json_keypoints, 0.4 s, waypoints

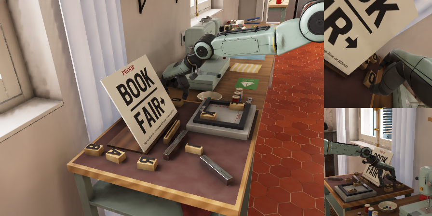R 745 -369 50, 0 -30 -95, 94 -32 10, 37, tips 20 18 148, 19 95 149, 8 53 89, -13 49 79. Base. Camera 628 632 484, 16 -88 -44, -99 -14 -6
{"arm": {"points": [744.8, -332.5, 164.8, 718.4, -359.8, 47.5, 771.9, -377.8, 53.3], "thumb": [19.6, 17.9, 148.5], "index": [19.3, 94.9, 149.5], "middle": [8.1, 52.7, 89.4], "ring": [-13.3, 48.6, 79.4]}, "base": [0.0, 0.0, 0.000]}

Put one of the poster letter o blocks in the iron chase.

{"arm": {"points": [742.5, -332.5, 158.7, 716.2, -360.3, 41.4, 770.1, -377.9, 47.4], "thumb": [19.7, 17.7, 148.5], "index": [19.3, 95.1, 149.5], "middle": [8.2, 52.8, 88.6], "ring": [-13.4, 48.6, 79.5]}, "base": [-0.2, 0.0, 0.000]}
